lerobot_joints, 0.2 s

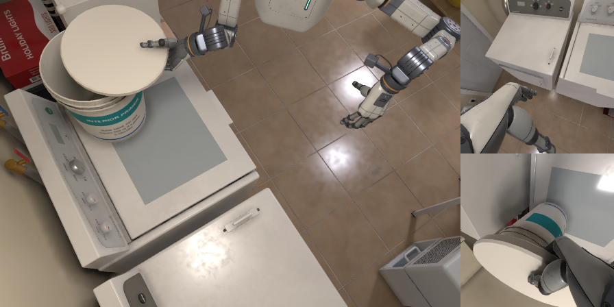R joints 14 1 0 126 -60 -107 -145, 358 -390 1339, 28 -96 10, -7 -12 -99, 15, tips 14 27 124, 20 58 126, 3 58 126, -12 58 121, -27 57 109. L joints 58 73 -41 115 92 -94 47, 362 241 1335, -44 -26 -86, -89 -2 45, 96, tips 15 12 123, 21 -106 124, 4 -106 125, -13 -107 122, -28 -104 102. Torso joints 895. Camera 940 -81 2167, -37 1 -93, -23 97 10
{"right_j1.pos": 13.5, "right_j2.pos": 0.9, "right_j3.pos": 0.2, "right_j4.pos": 126.2, "right_j5.pos": -59.7, "right_j6.pos": -106.7, "right_j7.pos": -145.5, "right_grip.pos": 16, "right_thumb_x.pos": 14.4, "right_thumb_y.pos": 27.4, "right_thumb_z.pos": 124.4, "right_index_x.pos": 20.2, "right_index_y.pos": 57.7, "right_index_z.pos": 125.7, "right_middle_x.pos": 2.9, "right_middle_y.pos": 57.7, "right_middle_z.pos": 125.6, "right_ring_x.pos": -11.9, "right_ring_y.pos": 57.6, "right_ring_z.pos": 120.8, "right_little_x.pos": -27.1, "right_little_y.pos": 56.6, "right_little_z.pos": 109.3, "left_j1.pos": 58.2, "left_j2.pos": 72.8, "left_j3.pos": -41.4, "left_j4.pos": 114.8, "left_j5.pos": 91.5, "left_j6.pos": -94.3, "left_j7.pos": 47.3, "left_grip.pos": 100, "left_thumb_x.pos": 15.0, "left_thumb_y.pos": 12.0, "left_thumb_z.pos": 123.1, "left_index_x.pos": 21.1, "left_index_y.pos": -105.7, "left_index_z.pos": 124.2, "left_middle_x.pos": 4.0, "left_middle_y.pos": -106.2, "left_middle_z.pos": 125.3, "left_ring_x.pos": -12.5, "left_ring_y.pos": -106.9, "left_ring_z.pos": 121.5, "left_little_x.pos": -28.1, "left_little_y.pos": -104.4, "left_little_z.pos": 102.2, "t1.pos": 894.6}

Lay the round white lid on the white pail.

{"right_j1.pos": 12.5, "right_j2.pos": 0.8, "right_j3.pos": 0.3, "right_j4.pos": 126.0, "right_j5.pos": -59.4, "right_j6.pos": -105.8, "right_j7.pos": -144.3, "right_grip.pos": 1, "right_thumb_x.pos": 18.3, "right_thumb_y.pos": 72.2, "right_thumb_z.pos": 101.4, "right_index_x.pos": 19.3, "right_index_y.pos": 31.2, "right_index_z.pos": 111.9, "right_middle_x.pos": 4.9, "right_middle_y.pos": 45.3, "right_middle_z.pos": 120.1, "right_ring_x.pos": -11.9, "right_ring_y.pos": 53.7, "right_ring_z.pos": 119.2, "right_little_x.pos": -26.3, "right_little_y.pos": 54.9, "right_little_z.pos": 108.7, "left_j1.pos": 58.2, "left_j2.pos": 72.9, "left_j3.pos": -41.3, "left_j4.pos": 114.8, "left_j5.pos": 91.5, "left_j6.pos": -94.3, "left_j7.pos": 47.3, "left_grip.pos": 100, "left_thumb_x.pos": 15.0, "left_thumb_y.pos": 12.0, "left_thumb_z.pos": 123.1, "left_index_x.pos": 21.1, "left_index_y.pos": -105.6, "left_index_z.pos": 124.2, "left_middle_x.pos": 4.0, "left_middle_y.pos": -106.2, "left_middle_z.pos": 125.3, "left_ring_x.pos": -12.6, "left_ring_y.pos": -106.9, "left_ring_z.pos": 121.5, "left_little_x.pos": -28.2, "left_little_y.pos": -104.4, "left_little_z.pos": 102.2, "t1.pos": 894.6}
